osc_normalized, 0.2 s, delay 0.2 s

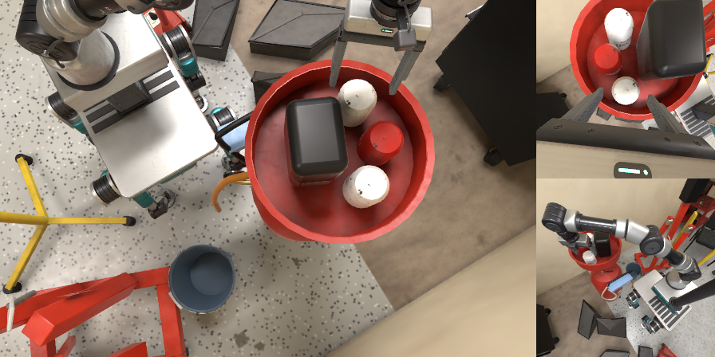R 455 464 1251, 21 -17 -96, -63 -78 0, 102. Camera 624 166 1963, -14 7 -99, 51 86 -1

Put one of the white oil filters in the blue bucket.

[0.024, -0.022, -0.091, 0.000, 0.000, 0.000, -0.59]
